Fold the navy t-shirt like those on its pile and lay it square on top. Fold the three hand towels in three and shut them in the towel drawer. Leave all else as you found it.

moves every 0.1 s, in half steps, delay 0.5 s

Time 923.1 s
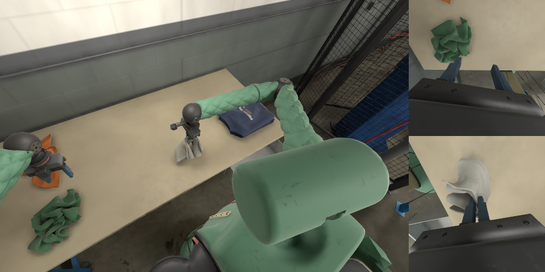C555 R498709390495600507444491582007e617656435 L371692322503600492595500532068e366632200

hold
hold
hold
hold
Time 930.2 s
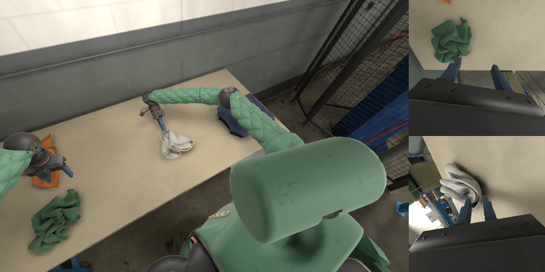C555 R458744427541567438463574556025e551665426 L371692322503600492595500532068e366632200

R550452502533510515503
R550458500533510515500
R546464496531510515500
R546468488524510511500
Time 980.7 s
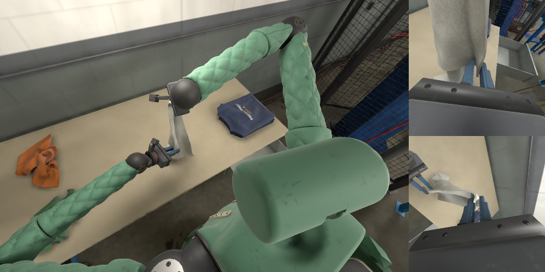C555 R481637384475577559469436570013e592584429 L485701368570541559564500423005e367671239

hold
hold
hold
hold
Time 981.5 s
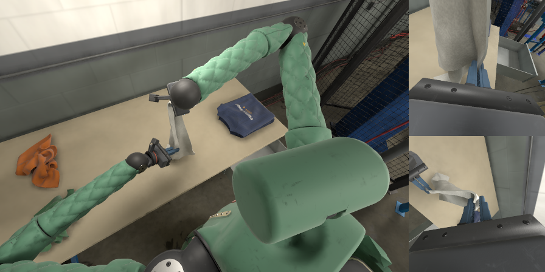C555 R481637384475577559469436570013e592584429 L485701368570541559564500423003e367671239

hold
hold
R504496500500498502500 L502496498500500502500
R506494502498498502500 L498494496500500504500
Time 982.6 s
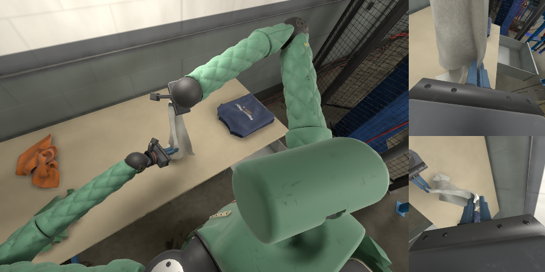C555 R481637384473577557468437571013e595584430 L484700367569543558564501423003e366669238

R511480530488484504500 L452450508491506520500
R511480534488484504500 L452446512491506520500
R509478536488484502500 L452442514491506522500
R507480540486488502500 L451438518491504522500
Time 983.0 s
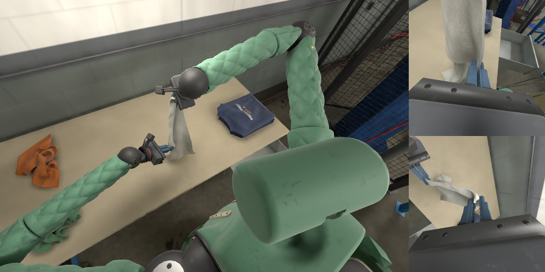C555 R483634387468580550463440571013e604588431 L477695367567551554561503421003e364662237

R507480542486492504500e540524499 L449432522493500522500e495448530
R506478548486494504500 L445424528493498524500
R504478552488494504500 L443420532493496526500
R498480556488496504500 L443418538493496524500
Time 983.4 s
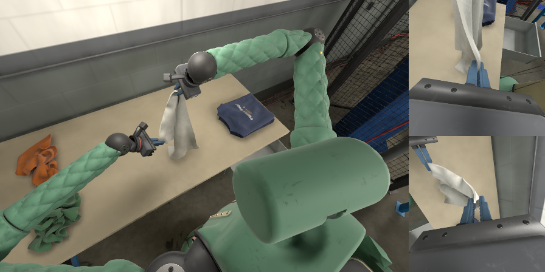C555 R485630394460583539456445571013e617593431 L466685368561563548558506418003e362651238

R494484556486496504500 L445420542493498524500
R492486554486494504500 L449426544495498524500e506446554
R488490554488494504500 L452430546495496524500
R486494553490496504500e490518506 L456434546495496522500
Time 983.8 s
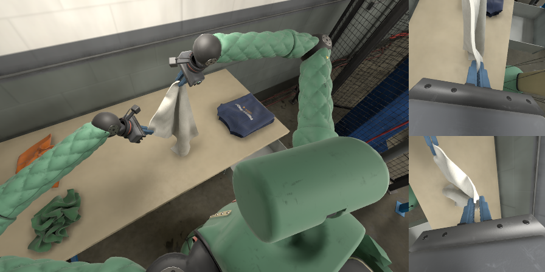C555 R485627403456586528451452573013e627597431 L455671373550575543555511417003e361640243

R484496551490498504500e486514506 L458436547497496520500
R482496551492498504500 L460440547497496518500
R480498551492498504500 L460444549497496518500
R476496553492498504500 L460444551499496520500
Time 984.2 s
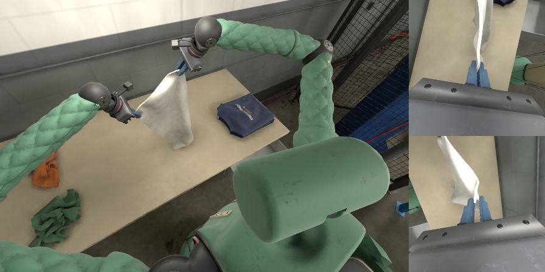C555 R484624414453587519450457575013e631603431 L444657381537584540555515418003e362628252

R476496555492496504500 L458448551499494520500e520462557
R474496553492496504500 L460452549499494520500e522460555
R474496551492498504500 L462454549497496518500e524462557
R476496545494498504500 L467460543499496516500
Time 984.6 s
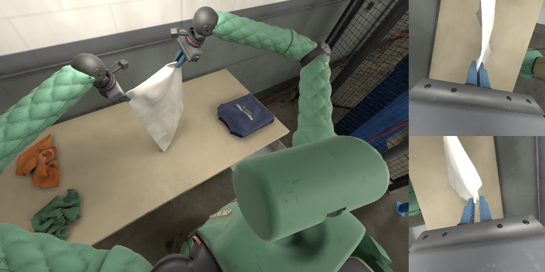C555 R480623427450586509449462577013e630605432 L433642392521590537554520419003e364618262

R477496537494498504500 L471466537498496514500
R481496529e466508507 L477474529500498512500
R485496521498500502500e472502505 L483480521500498510500
R490496510498500502500e476506505 L488488512
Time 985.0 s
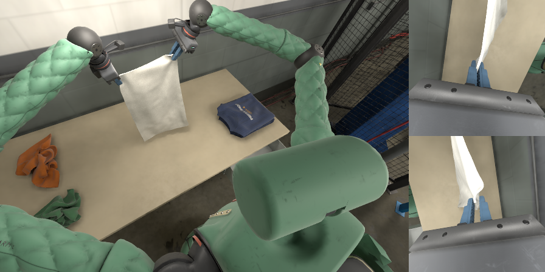C555 R475623439448585502448466578013e626609433 L424632404508593535554526420003e368609273

R494496504 L492490506500500504500
R496496502 L498494502500500502500
hold
hold
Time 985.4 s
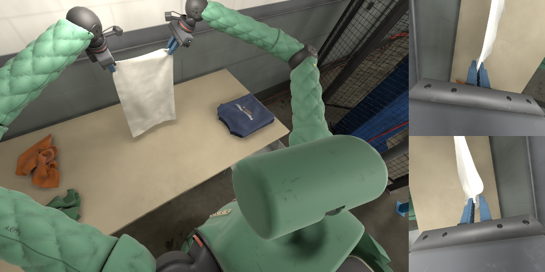C555 R470623448446584498447468579013e621611434 L418625413497594533553529421003e372602280

L500496496
hold
hold
R500496494 L500496496
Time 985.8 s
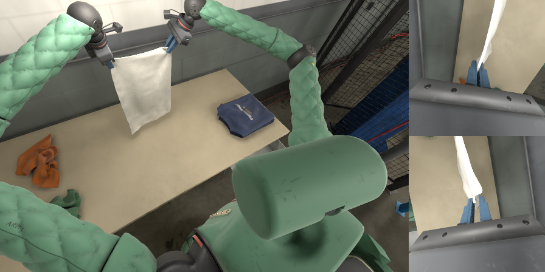C555 R468623451445584497448469579013e620611435 L416623416494594533553531421003e373601283

R498496494 L498496494
hold
L498496494
R500496496
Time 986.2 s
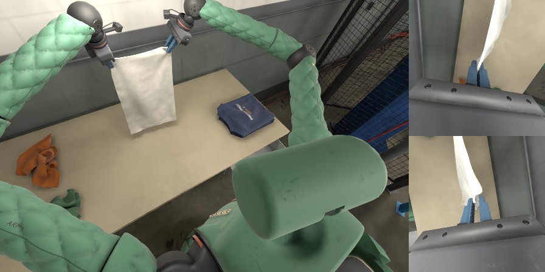C555 R468623451445584497448469579013e620611435 L416623416494594533553531421003e373601283

hold
hold
hold
hold
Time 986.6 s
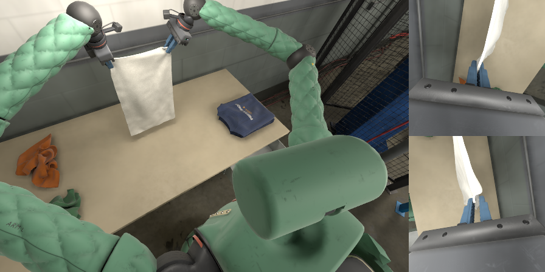C555 R468623450445584497448469579013e619611435 L416623415494594533553531421003e373601282

hold
hold
hold
R496498502498498498500 L496498504
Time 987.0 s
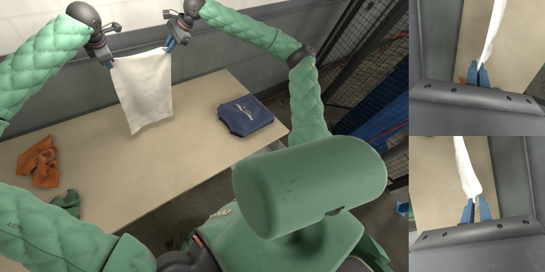C555 R468623450445584497448469579013e619611435 L416623415494594533553531421003e373601282

R490500510 L490500510
R483506523498500498500 L483506523498500498500
R479512529496500496500 L479512529496500496500
R483524525496500496500 L483522527496500496500
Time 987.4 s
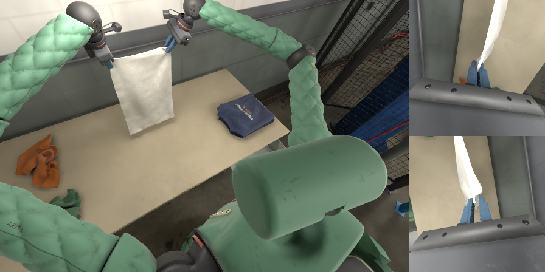C555 R468623450445584497448469579013e619611435 L416623415494594533553531421003e373601282

R490536512496500496500 L488534514498500498500e505520522
R504556492 L504556492500500498500e496530508
R517572471 L517572471e488542492
R527580459 L525580459e486546486
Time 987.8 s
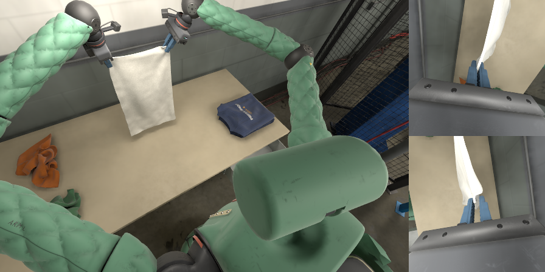C555 R466624453446584495447470579013e616611435 L414624418495595532553530421003e374602285

R528574455 L526576455
R530574453e524538499 L530574453500500500500
R532572449e528532497 L534574449
R536568445e534528495 L536566443
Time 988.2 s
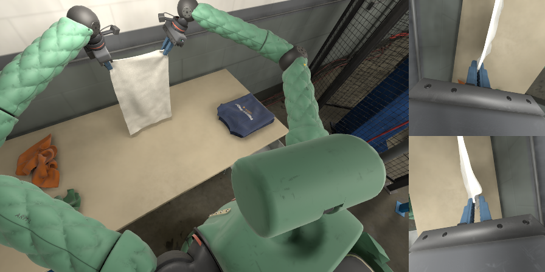C555 R463631457448585492446475580013e613615436 L411631422497596529554526420003e374605287

R540562439 L538564437
R544562434 L542562435
R544562434 L544562434e491532480
R542562435 L544564434e491528478
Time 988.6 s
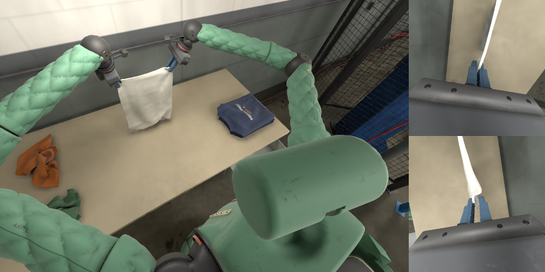C555 R469648449448585493446474580013e622622436 L416648414497595530554527420003e370613280

R542562435 L542562437e493532482
R542564437 L542564437e493536482
R540564439 L538564437e498534486
R540566439498500498500 L538566439498500498500
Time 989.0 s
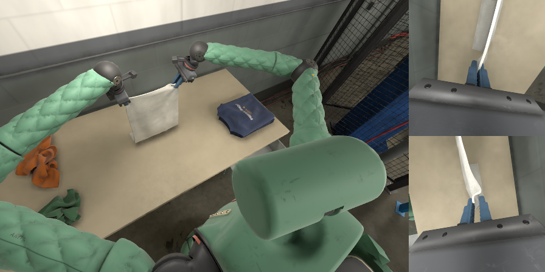C555 R478664436448585493446474580013e633627434 L425664401497595530554527420003e367620273

R538564441496500496500 L538562441496500498500
R538564441496500496500 L540564441496500496500
R538564441496500498500e518524491 L538566441
R540564439496500498500e520520491 L538564439496500498500
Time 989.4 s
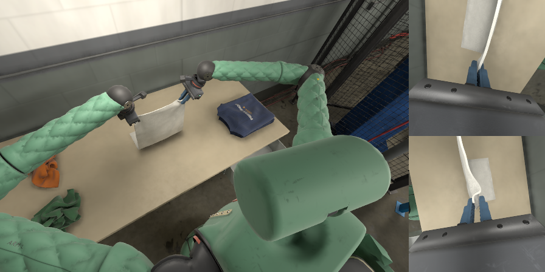C555 R487678422448585493446474580013e642632431 L435678387497595530554527420003e365625267

R540562441496500498500 L538562439496500498500
R540564441496498496500 L540566441496500496500e500536492
R536560443496498496500 L536562445496500496500e500532492
R530552451 L530552451
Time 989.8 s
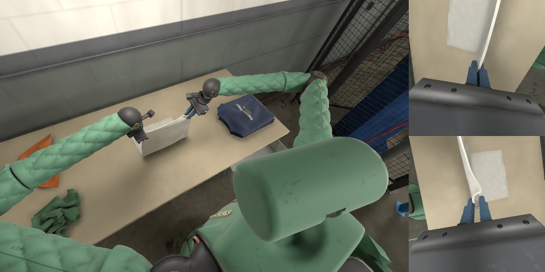C555 R495693410450586491446477581013e648639428 L443693375498596528554524420003e364632262

R528548455498500498500 L528546455496500498500
R523534465498500498500 L523534465
R517526471498500498500 L519528471
R511518482 L511518482
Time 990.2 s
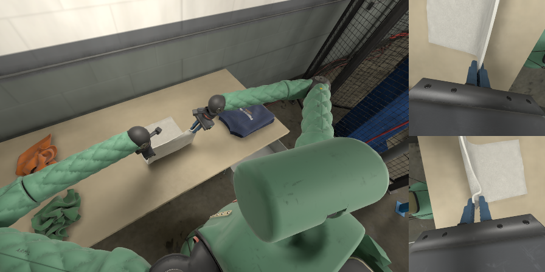C555 R503707397451586488445480581013e654643426 L451707362500597525555521419003e363640259

R508510488 L506510488498500498500
hold
L502498496
hold
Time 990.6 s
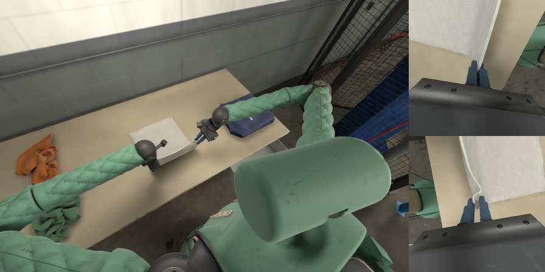C555 R509717388452587486445482581013e657648424 L457718353501597523555519419003e364646258

hold
hold
hold
L500498498
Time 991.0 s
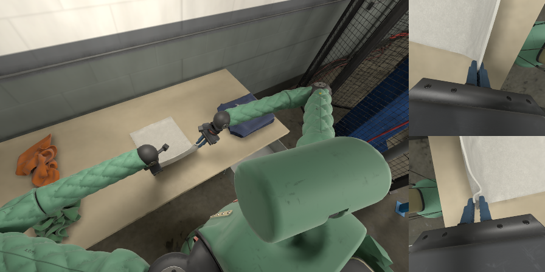C555 R511720386453587486444483581013e657649423 L459721351502597522555518418003e364648257

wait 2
R498500500 L498500500498500498500
R496502502498500498500 L496502502
R494504506494500494500 L492504504494500496500
R490506512492502492500 L488506508490500494500
R487510516490502490500 L484508515488502492500
R485512523490500488500 L481512519486500492500
R483514527485500484500 L479514521482500491500e505498526
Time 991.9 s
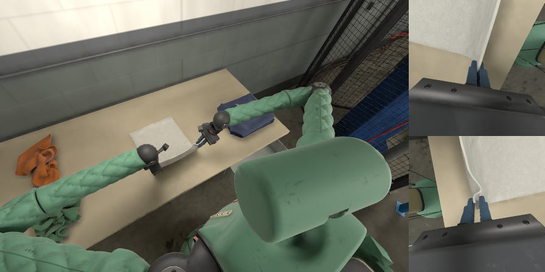C555 R511721386453587486444483581013e657649423 L459721351502598522555517418003e364648258

R481518529483500483500 L477516525478500489500e505502530
R479518529483500483500 L479516527478500487500e507504534
R479516529483500481500 L479518529478500487500
R479516529483500481500 L479516529478502489500
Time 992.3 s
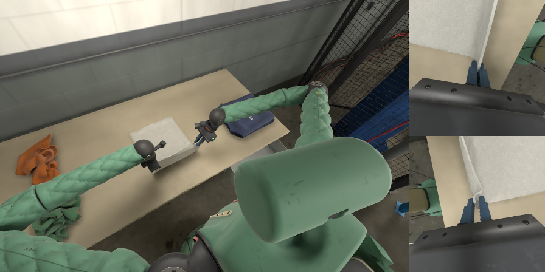C555 R509723390458589480444492583013e654650425 L456723354507599515555509417003e364648259

R481514529483498481500 L479514529478502489500
R481514529483498481500 L479514529478500489500
R481514527483500483500e437508516 L481516527476500489500
R481516525483498483500 L481518525476500489500
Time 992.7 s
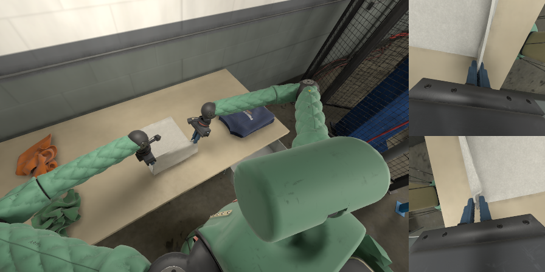C555 R504727397470590469444510583013e645650428 L451727360515599499555491417003e365648264

R483516523483498481500 L483518525478502489500
R485518523483498481500 L483518523478502489500
R485520521481498483500 L485520521478502489500e524520553
R485522519481498485500 L487522518478502489500
